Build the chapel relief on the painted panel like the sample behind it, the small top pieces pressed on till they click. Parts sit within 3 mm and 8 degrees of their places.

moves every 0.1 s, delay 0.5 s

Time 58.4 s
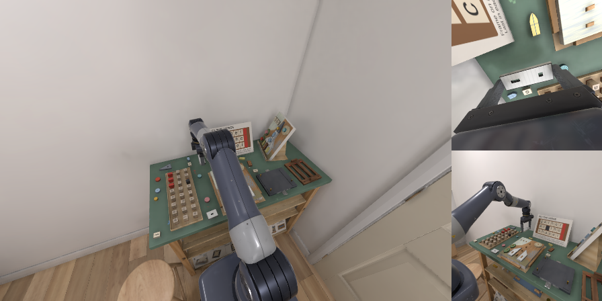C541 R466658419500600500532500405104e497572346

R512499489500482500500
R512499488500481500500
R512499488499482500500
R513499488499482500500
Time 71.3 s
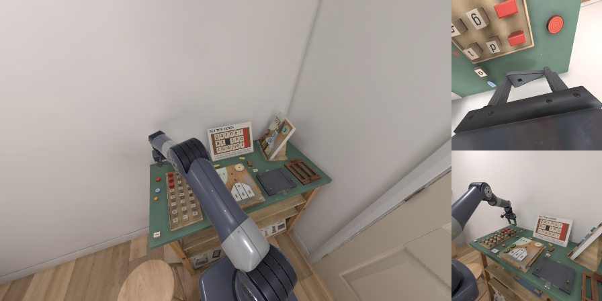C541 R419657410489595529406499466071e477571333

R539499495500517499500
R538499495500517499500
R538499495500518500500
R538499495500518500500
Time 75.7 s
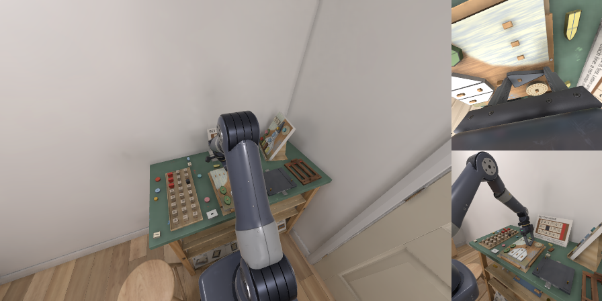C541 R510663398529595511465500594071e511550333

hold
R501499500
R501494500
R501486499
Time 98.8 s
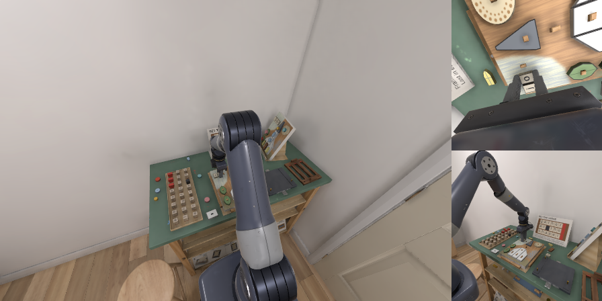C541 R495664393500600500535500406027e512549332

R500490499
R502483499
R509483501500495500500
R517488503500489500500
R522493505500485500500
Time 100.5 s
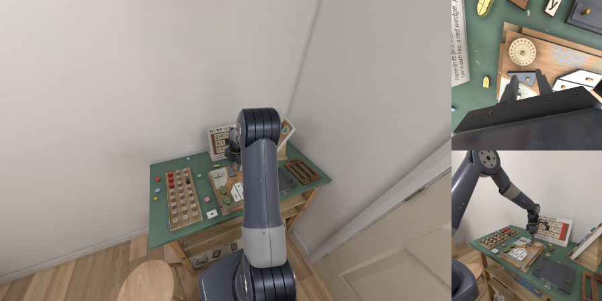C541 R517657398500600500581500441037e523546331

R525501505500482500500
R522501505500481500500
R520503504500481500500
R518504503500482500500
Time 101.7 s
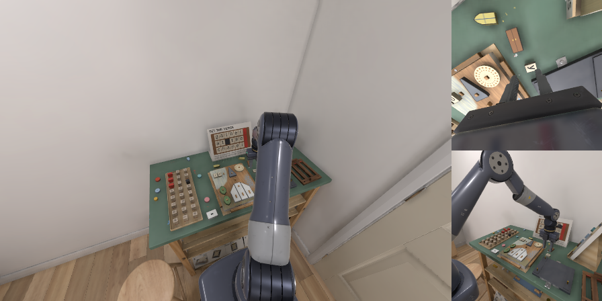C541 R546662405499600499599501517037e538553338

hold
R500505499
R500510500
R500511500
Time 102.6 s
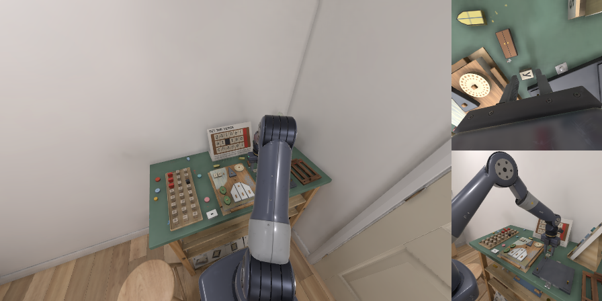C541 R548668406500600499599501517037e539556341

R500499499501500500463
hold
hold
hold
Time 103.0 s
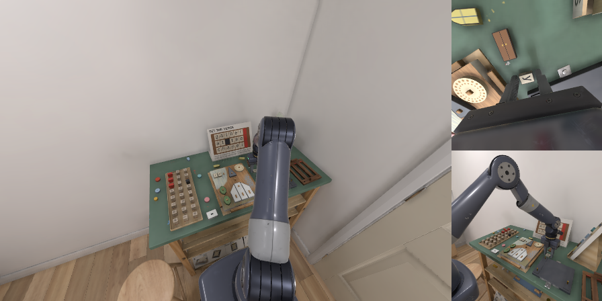C541 R548671406500600499599501517037e539558342

hold
hold
R500494499
R500485499
R495477498
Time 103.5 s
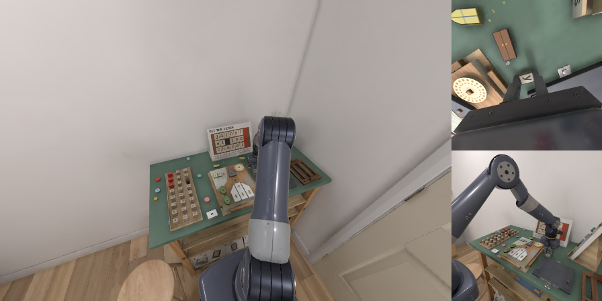C541 R548671406500600500599500517028e539558341

R487471496500499500500
R484474495499494499500
R487485496500487500500
R488494497500483500500
R489496497500482500500
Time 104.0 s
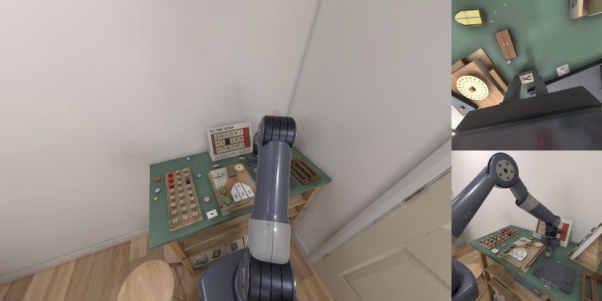C541 R548668406500600500599500517027e539556340

R488496496500481500500
R487497496500482500500
R486498496500482500500
R485499496500482500500
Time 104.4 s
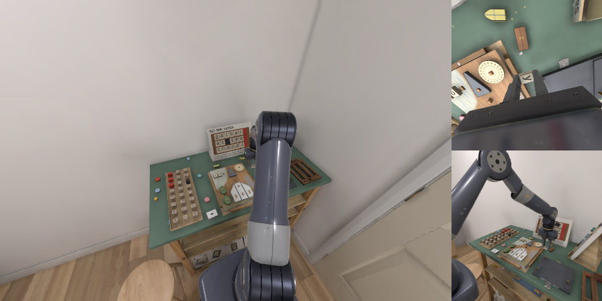C541 R542658405500600500596500526027e535551336

R484499496500482501500
R483499495499482501500
R483499495500482500500
R483499495500482500500
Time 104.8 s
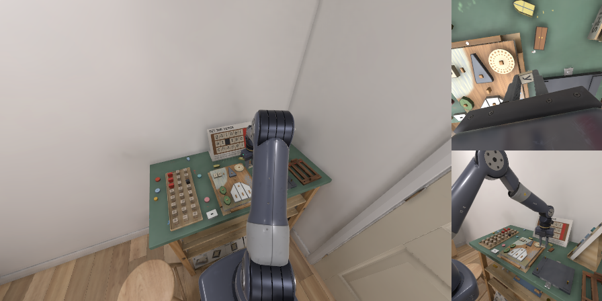C541 R537657403500600500585500552027e533549334

R483499495500482500500
R483499496500482500500
R483499496500482500500
R482500495500481500500
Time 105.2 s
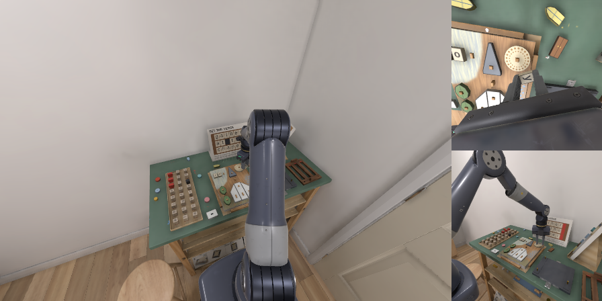C541 R530657402500600499567501574027e529548333

R483500495500481500500
R483499495500482500500
R484499495500482501500
R484500496500482501500
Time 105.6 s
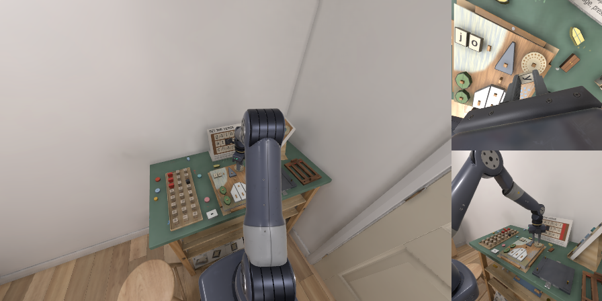C541 R522657400500600500544500590027e526547332

R485500496500482500500
R487500496500482500500
R488500497500482500500
R489501497500482500500
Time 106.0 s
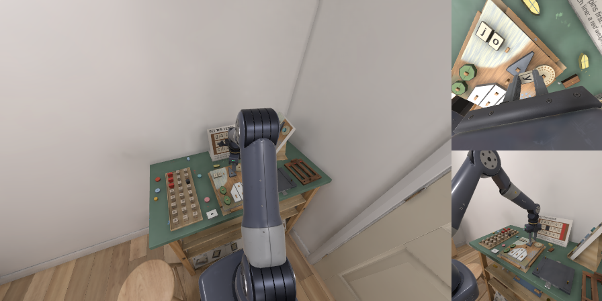C541 R514657398501600500517500598027e522547331

R487503496500484500500
R485507495500490500500
R487507496500495500500
R493503498
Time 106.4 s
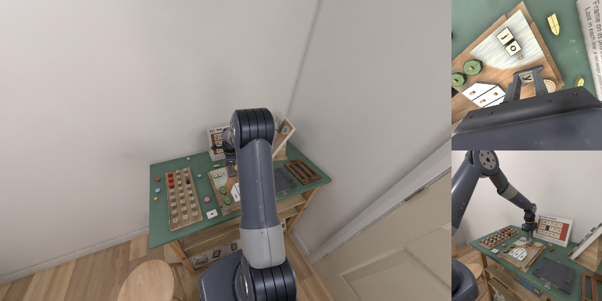C541 R508657397500600500489501599027e519546331

hold
hold
hold
R501505499
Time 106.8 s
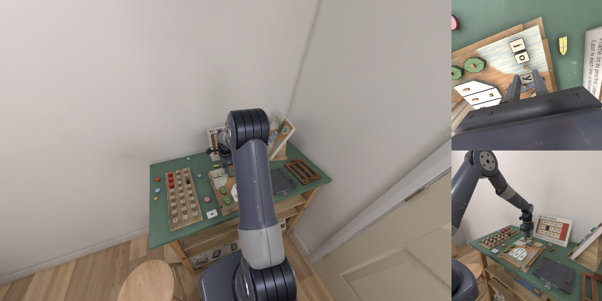C541 R502659395501600500467501595027e516547331

R501510499
R501510500
R501506499500499500500
R500503499
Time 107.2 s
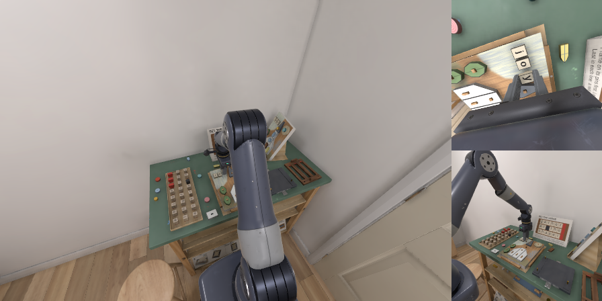C541 R500660395501600499466501594027e515547331

hold
hold
hold
R501501500
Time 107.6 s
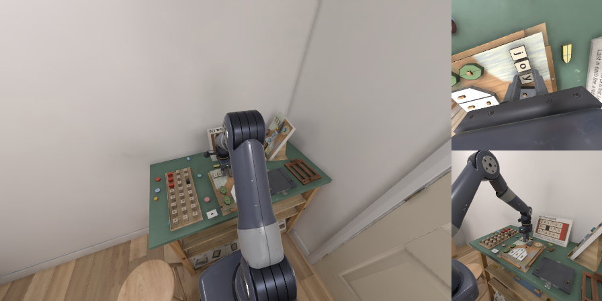C541 R500664395501600499466501594027e515549333

R501504500
R501506499
R501509499
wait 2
R501503499
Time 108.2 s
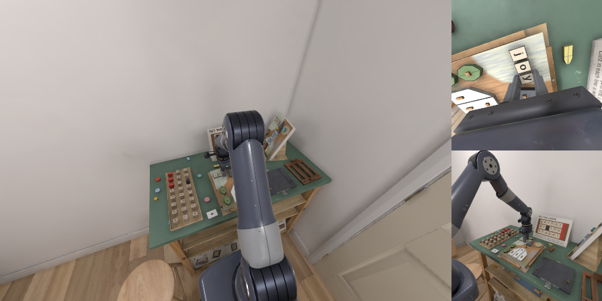C541 R500664395501600499465501594027e514549333

R501498499
R501497499
hold
hold
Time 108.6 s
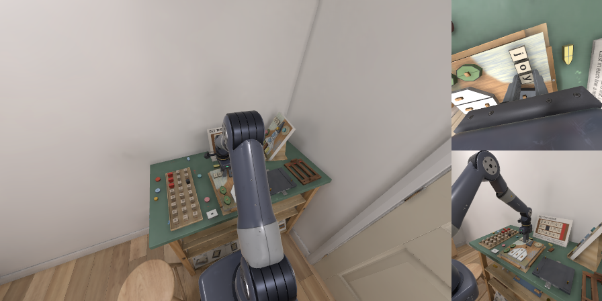C540 R500665396500600500465500594027e514550334

R500497499500500500519
hold
hold
hold
R501495500
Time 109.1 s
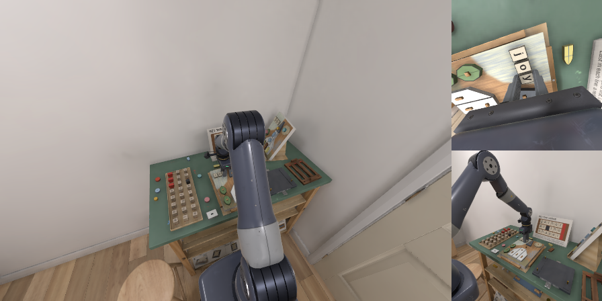C541 R500664395500600500465500594027e514549333

R501486500
R498482489
R494485471
R491491457500499500500
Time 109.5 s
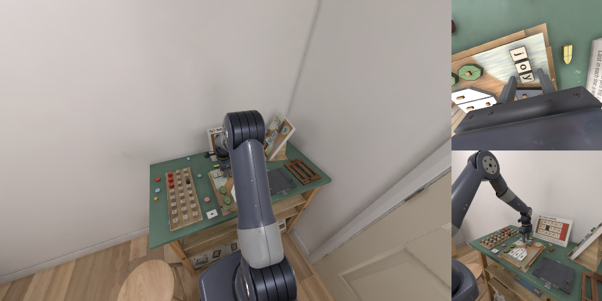C541 R500664395500600500465500594046e514549333

R490496450500498500500
R489499448
R488499447500499500500
R488499447500498501500
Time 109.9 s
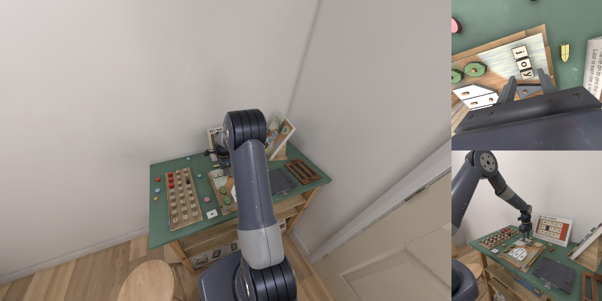C541 R499659393500600500465501594046e515546330

R489500447
R489503448499498500500
R489507452499498500500
R492514462
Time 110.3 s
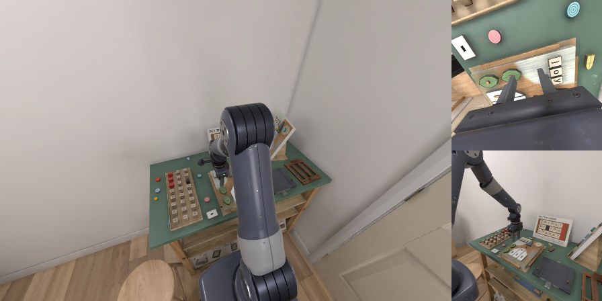C541 R495657373501600500463500593046e514537317

R495522475
R498521486
R499510495
hold
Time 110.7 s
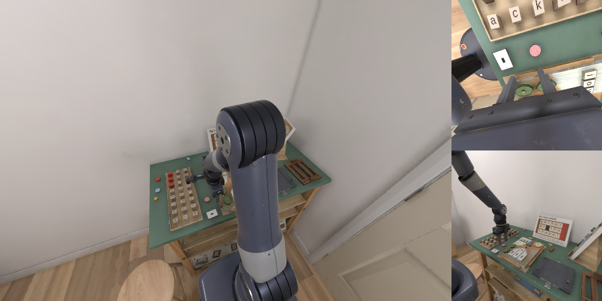C541 R489657350500600501461500592046e513531304

R501499500
hold
hold
R500505499
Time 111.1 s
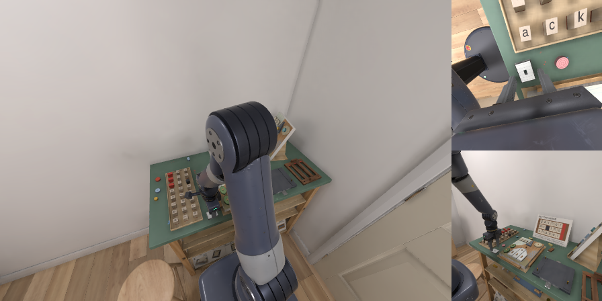C541 R487665338500600500460500592046e509532304

R500511499
R501512499
R501510500
R501506500
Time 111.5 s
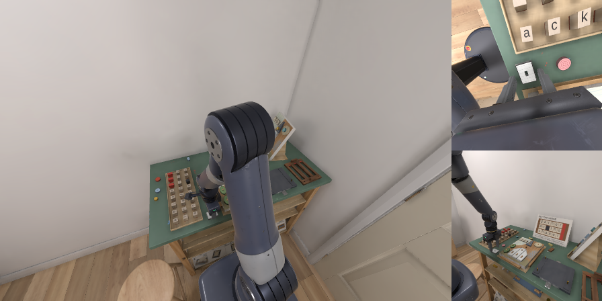C541 R487666338500600500460500592046e508532304

hold
hold
hold
R500499500500499500460
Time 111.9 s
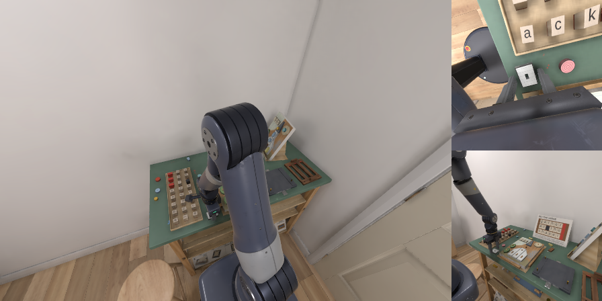C541 R487669337500600500460500592046e507534307

R500500500500499500460
R500500500500500500460
R501500500500500500463
hold
hold
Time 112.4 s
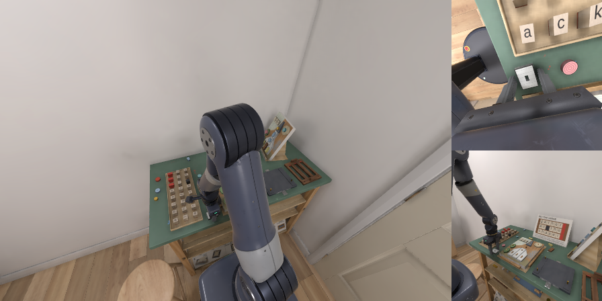C541 R487671338500600500460500592046e506535308

R501494499
R501486499
R503477504500501500500
R507471512500502500500
R510474515500506500500
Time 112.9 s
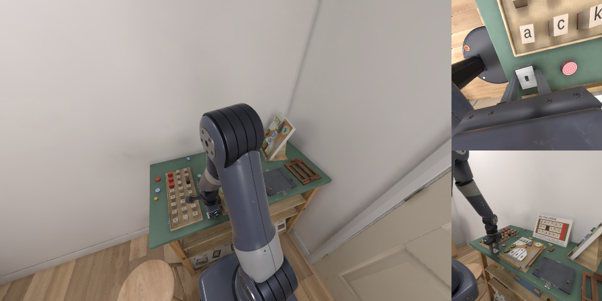C541 R487671338500600500459500591035e506535309

R510485513500513500500
R509494512500518500500
R508496513500519500500
R509497513500518500500
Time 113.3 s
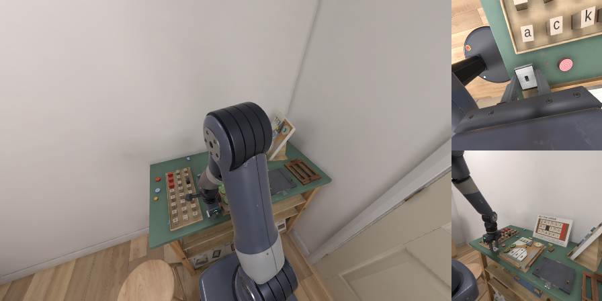C541 R487665338500600500460500592035e509532304

R510498514500518500500
R511498516501518500500
R511499517501518499500
R512499518500519499500
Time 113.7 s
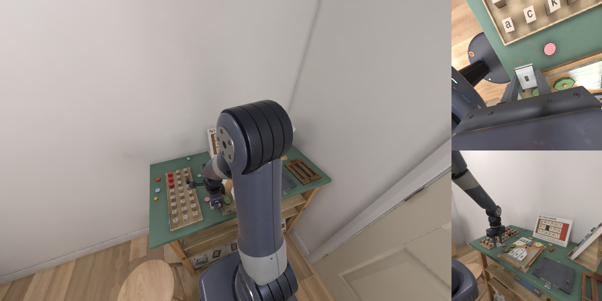C541 R491658344500600500476500597035e514530301

R512500518500519500500
R512500518500518500500
R512499518500518500500
R512499518500518500500
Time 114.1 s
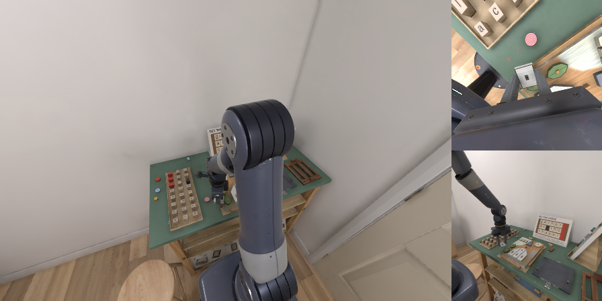C541 R495657351500600500504500600035e515531303

R512500518501519500500
R512500518501519500500
R512499517500518500500
R512499518500518500500
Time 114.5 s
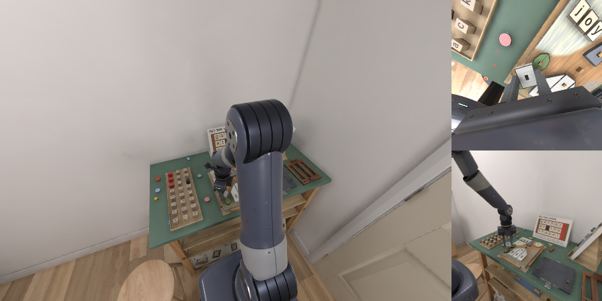C541 R500657359500600500532500595035e517532308

R511500517500518500500
R511500516500519500500
R510500515501518500500
R510501514501518500500
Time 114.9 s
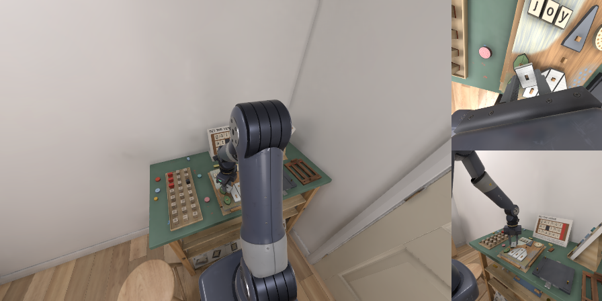C541 R505657367500600500558500582035e519534313

R509501512500518500500
R509502513500516500500
R510507515500511500500
R508507512500506500500
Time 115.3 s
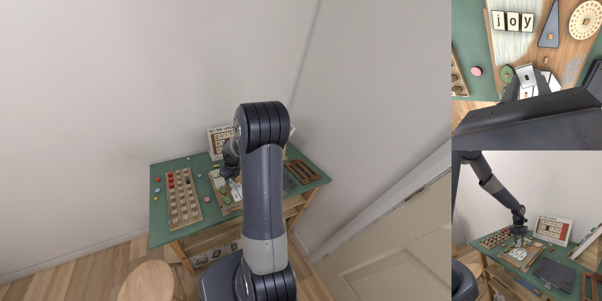C541 R510657374500600500578501562035e521537317

hold
R501500500
hold
hold
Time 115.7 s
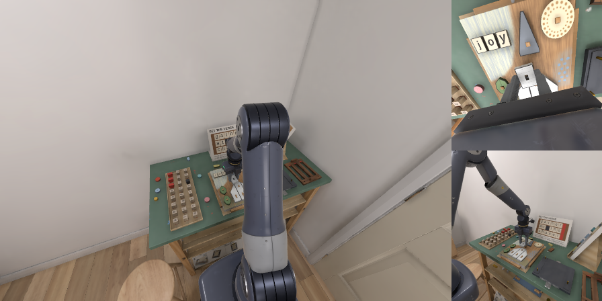C541 R514658381500600500592500539035e522539321

R500500500499500500500
R500501501498499499500
R500502501
R500503499500500500500
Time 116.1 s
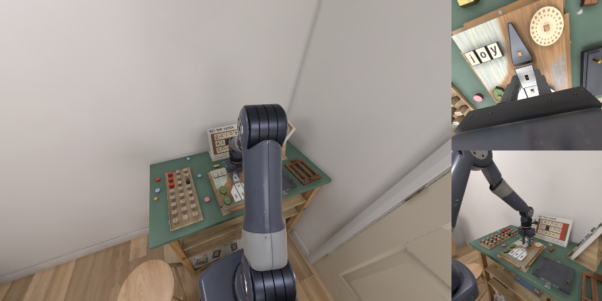C541 R516660384500600500594500534035e523541324

R501502499
hold
hold
hold
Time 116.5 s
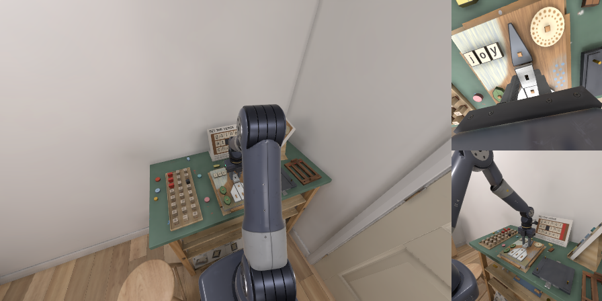C541 R516660384501600498594500535035e523542325

R500503499
R500506499
R500506499
R501504499
R501502500
